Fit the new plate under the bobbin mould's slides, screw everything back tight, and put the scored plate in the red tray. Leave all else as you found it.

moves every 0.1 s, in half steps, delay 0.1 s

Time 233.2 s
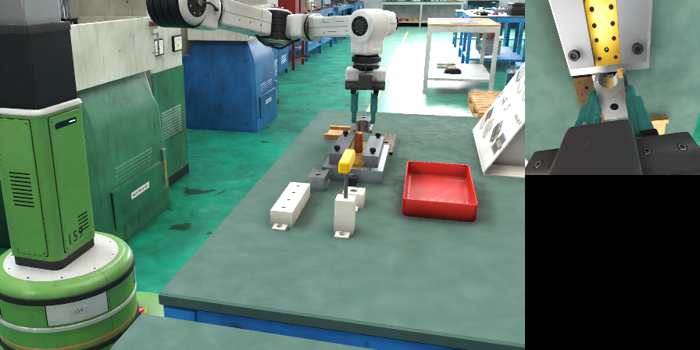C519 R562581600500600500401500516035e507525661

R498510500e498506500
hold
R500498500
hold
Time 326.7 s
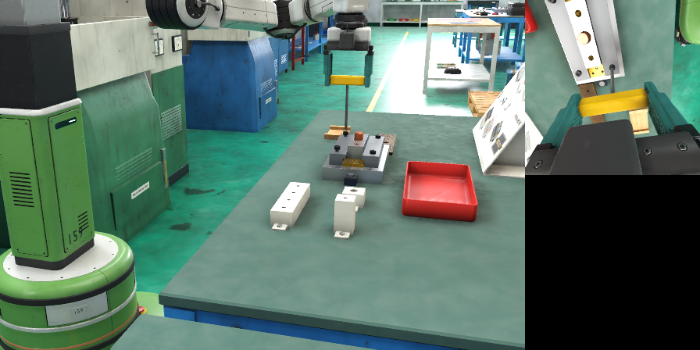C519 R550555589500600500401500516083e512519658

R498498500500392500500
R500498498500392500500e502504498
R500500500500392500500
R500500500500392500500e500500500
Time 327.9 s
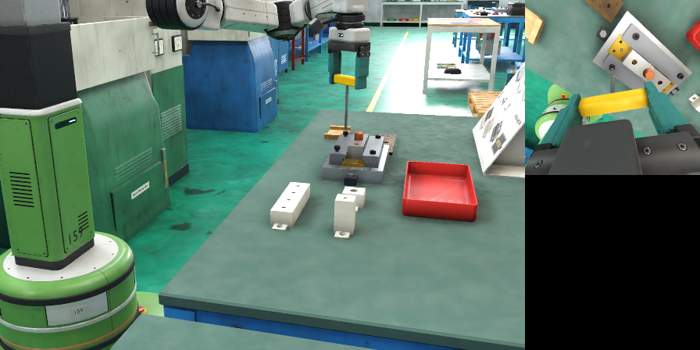C519 R550555588500600500563500423083e512520658

R500500500500392500500e498490504
R500498500500400500500
R500498500498436500500
hold
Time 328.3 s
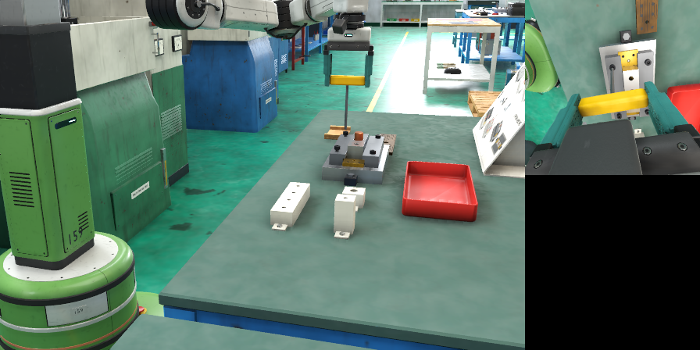C519 R550555588500600500599500486083e512519658

R500498500500496500500
hold
hold
R500506500
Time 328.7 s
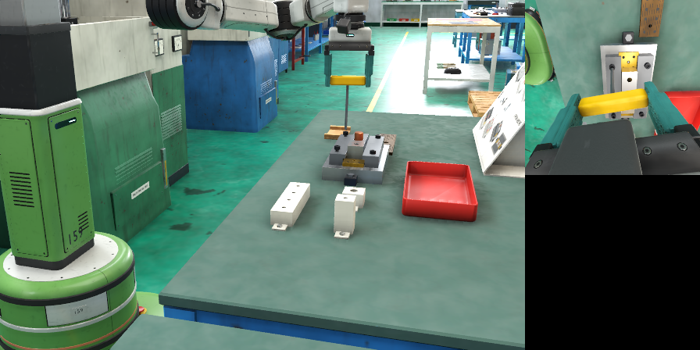C519 R550555588500600500600500491083e512519658

R500510500500502500500e498498502
R500512500500508500500
R498510500500520498500
R498508500500556500500
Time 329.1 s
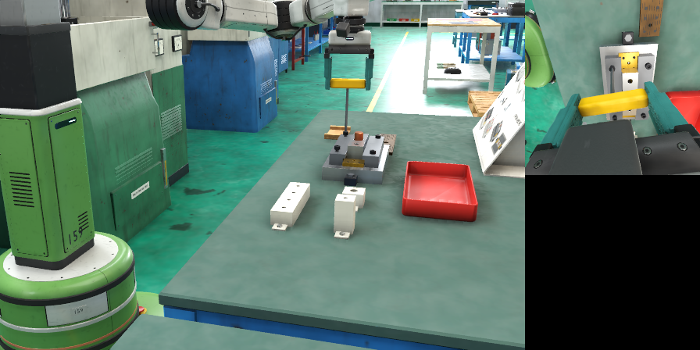C519 R550557588500600500599500486083e512519658

R500502500500590500500
R500502500500606500500e500494500
R500502500500608500500
R500502500500610500500
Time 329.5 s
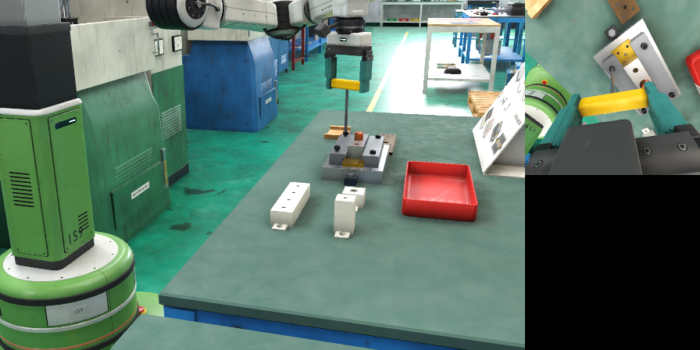C519 R550557588500600500570500429083e511519658

R500502500500610500500
R500502500500610500500
R500502500500610500500
R500502502500610500500
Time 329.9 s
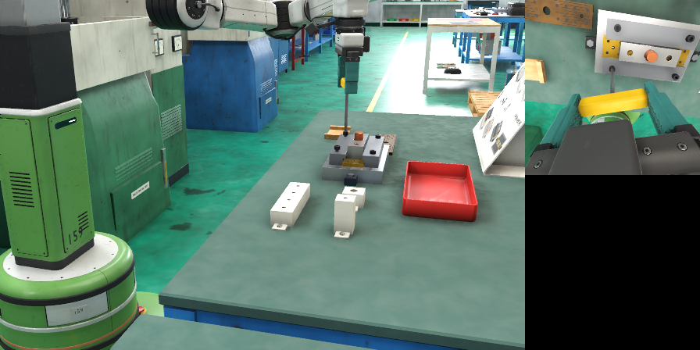C519 R550557588500600500496500400083e511519659

R500502502500610500500
R500502500500608500500e498490504
R500502500500608500500e500500500
R500502500500610500500
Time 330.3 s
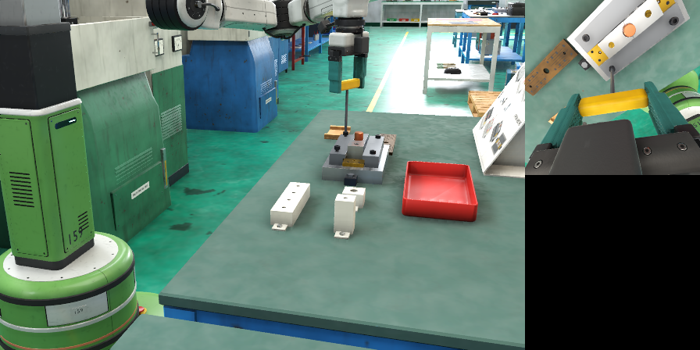C519 R550557589500600500425500434083e511519659

R500502500500610500500
R500502500500610500500
R500502500500610500500
R500502500500610500500e500492500
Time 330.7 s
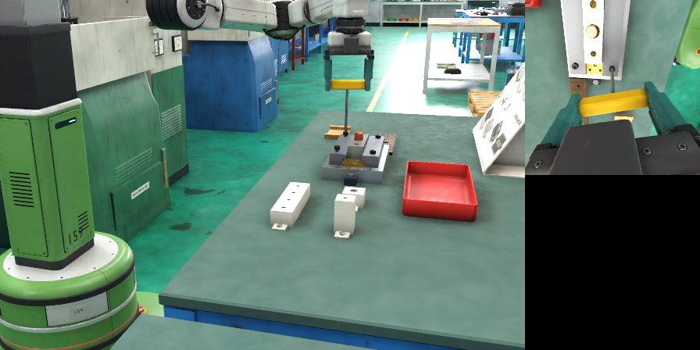C519 R550557589500600500400500499083e511520659

R500502500500610500500e502504496
R500502500500608500500
R500502498500608500500
R500502498500610500500
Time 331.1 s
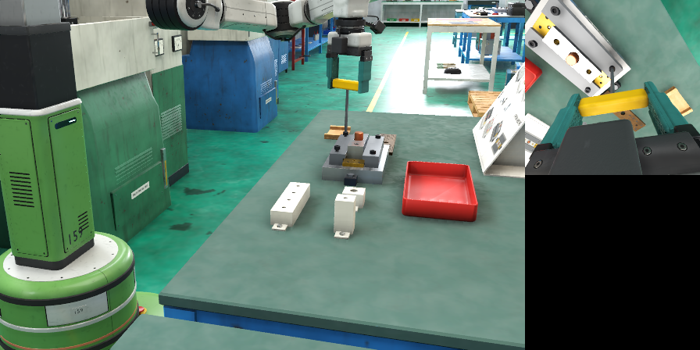C519 R550557589500600500439500579083e511520659

R500502498500610500500e502494498
R500502500500608500500
R500502500500608500500
R500502498500608500500
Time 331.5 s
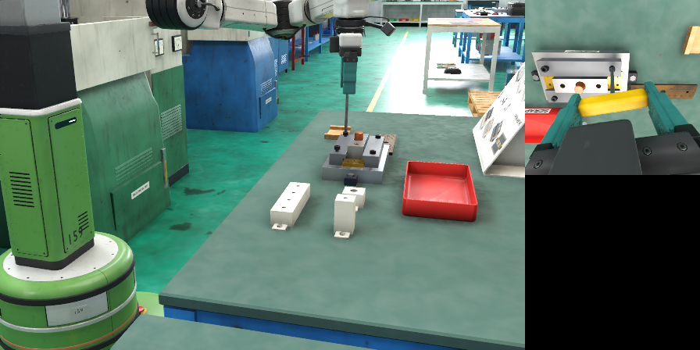C519 R550557588500600500516500599083e511519659

R500502498500600500500
R500492500500552500500
R500484500500492500500
R500484500500440500500
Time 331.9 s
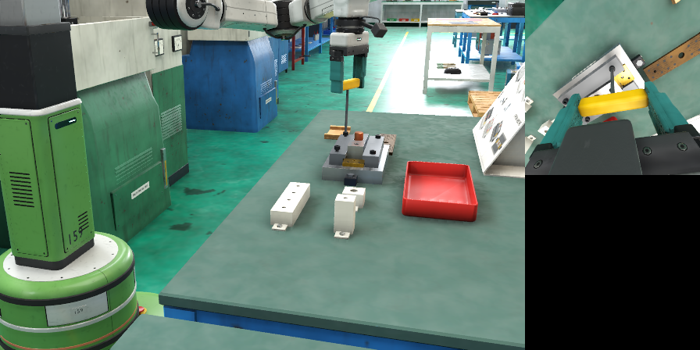C519 R550557588500600500564500577083e511519658

R500492500500408500500
R500498502500396500500
R500500500500394500500e500502500
R500500500500392500500
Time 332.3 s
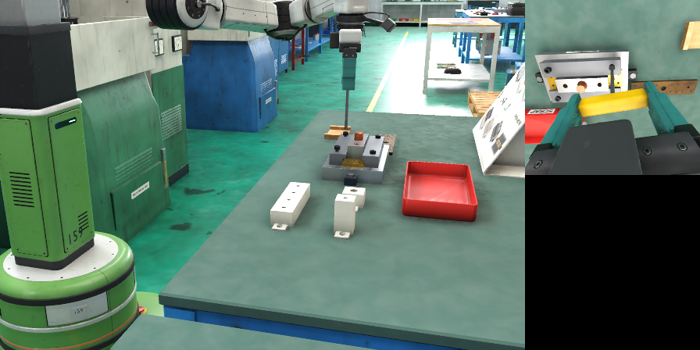C519 R550555589500600500500500600083e512520658

R500498502500392500500
R498498500500392500500e498492504
R498498500502392500500
R498498500500392500500e500496500
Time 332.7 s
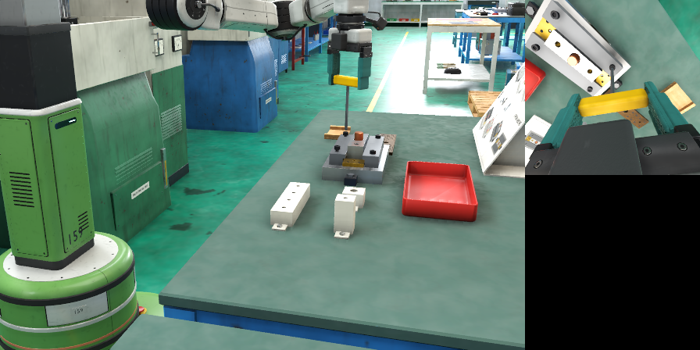C519 R550555589500600500428500569083e512520658

R500500500500392500500
R498500500500394500500e500500500
R498500500500394500500
R498498500500392500500
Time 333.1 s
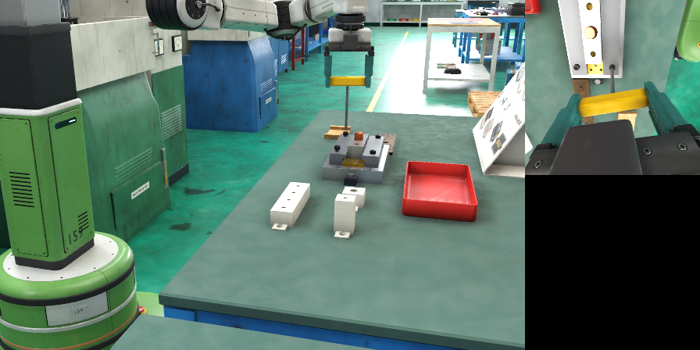C519 R550555589500600500400500497083e512519658

R500498500500392500500e500500500
R500500500500392500500e498486504
R498500500500392500500
R498500498500392500500e502500498
